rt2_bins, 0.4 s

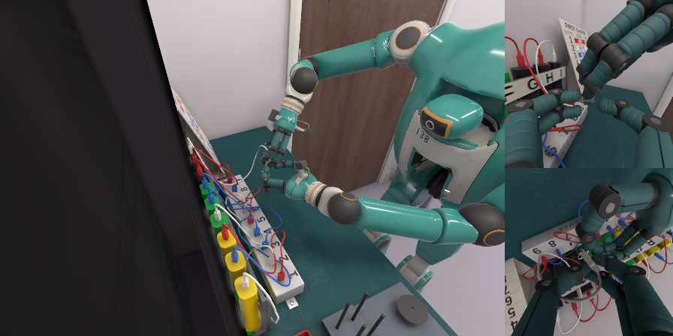R 522 -230 186, 63 21 -75, 20 89 41, 0, tips 0 -5 144, 12 12 147, -12 0 143. L 520 -218 164, 24 -97 -8, -97 -25 3, 20, tips 0 20 130, 12 -18 131, -12 -17 131. Base. Camera 808 253 633, -34 -68 -65, -88 47 -4

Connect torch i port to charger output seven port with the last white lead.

0 160 119 124 137 127 98 255 128 128 128 128 128 128 128 128 128 113 181 134 135 131 141 205 128 128 128 128 128 128 128 128 128 128 128 128
